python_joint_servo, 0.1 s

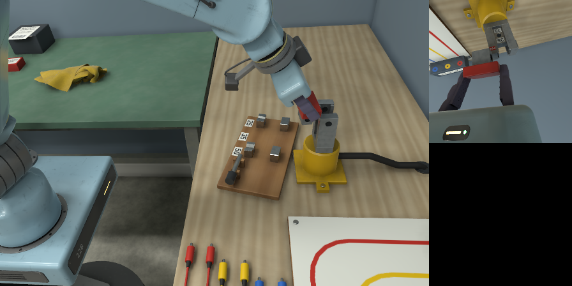R joints 17 24 32 98 -17 33 -1, 640 95 1030, 51 22 -83, -18 97 15, 53. Torso joints 437. Base. Camera 561 -437 1365, -12 76 -64, 99 9 -9
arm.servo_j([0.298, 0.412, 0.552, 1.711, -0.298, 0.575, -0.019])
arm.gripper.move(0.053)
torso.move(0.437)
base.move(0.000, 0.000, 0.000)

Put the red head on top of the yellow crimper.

arm.servo_j([0.108, 0.455, 0.407, 1.578, -0.376, 0.622, 0.192])
arm.gripper.move(0.044)
